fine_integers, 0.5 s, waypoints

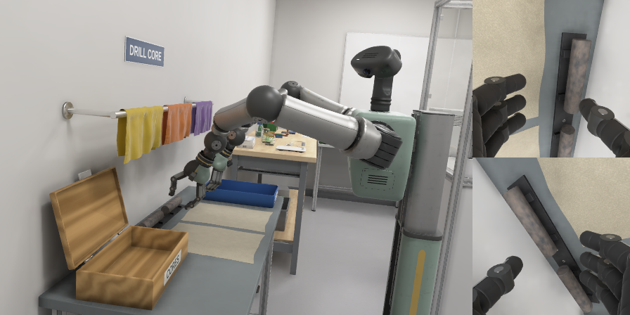R 690 -91 141, 54 6 -84, -78 39 -48, 58, tips 0 -39 145, 23 37 147, 0 37 147, -23 37 147. L 682 143 135, 46 2 -89, 89 3 46, 54, tips 0 38 145, 23 -34 146, 0 -34 146, -23 -34 146. Base. Camera 209 1459 534, 21 -96 -17, -97 -23 7
68994,-9087,14106,-14533,21641,-3554,5840,0,-3895,14485,2303,3715,14677,0,3716,14677,-2303,3716,14677,68226,14349,13481,19269,19912,4833,5412,0,3807,14508,2303,-3375,14615,0,-3375,14615,-2303,-3374,14615,0,0,0

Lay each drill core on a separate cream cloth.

76899,-9823,11306,-20099,19218,-4563,5856,0,-3846,14481,2303,3722,14683,0,3722,14683,-2303,3722,14683,75760,11934,10740,19420,20077,4565,5760,0,3807,14514,2303,-3616,14580,0,-3615,14580,-2303,-3615,14580,-3,0,2
